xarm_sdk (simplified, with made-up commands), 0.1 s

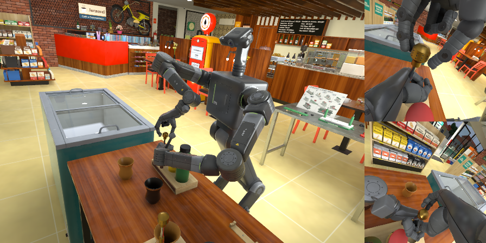R 370 9 234, 6 4 -100, 88 -48 3, 33, tips 13 22 124, 24 70 125, 7 70 126, -10 42 57, -22 41 52. L 314 -13 119, -79 -35 -51, -39 92 -3, 0, tips 35 -65 102, 21 -42 63, 5 -40 64, -10 -38 59, -24 -37 56. Base. Camera 704 893 703, -40 -83 -38, -91 39 10
right.set_servo_cartesian([369.7, 9.3, 233.6, 178.1, -3.7, 61.3])
right.set_gripper_position(296)
right.move_thumb(13.3, 21.6, 124.1)
right.move_index(23.9, 69.7, 125.4)
right.move_middle(6.6, 70.4, 125.5)
right.move_ring(-9.7, 42.2, 57.1)
right.move_little(-22.0, 41.3, 52.1)
left.set_servo_cartesian([313.8, -13.5, 119.1, -176.5, -59.5, -160.0])
left.set_gripper_position(0)
left.move_thumb(34.8, -65.1, 101.9)
left.move_index(20.7, -41.7, 63.3)
left.move_middle(5.3, -39.7, 63.7)
left.move_ring(-9.6, -37.5, 58.7)
left.move_little(-23.8, -37.4, 55.8)
base.move(0.0, 0.0, 0.0)

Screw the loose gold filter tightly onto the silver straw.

right.set_servo_cartesian([370.4, 9.4, 234.0, 177.4, -2.7, 88.3])
right.set_gripper_position(349)
right.move_thumb(14.3, 19.6, 124.1)
right.move_index(23.9, 73.5, 125.4)
right.move_middle(6.6, 74.1, 125.5)
right.move_ring(-9.7, 40.2, 63.1)
right.move_little(-21.0, 39.3, 57.1)
left.set_servo_cartesian([313.8, -11.1, 107.2, -175.7, -57.0, -160.8])
left.move_thumb(35.2, -65.4, 101.5)
left.move_index(20.7, -41.7, 63.2)
left.move_middle(5.3, -39.6, 63.6)
left.move_ring(-9.7, -37.9, 57.9)
left.move_little(-28.6, -39.4, 49.8)
base.move(0.0, -0.1, 0.0)
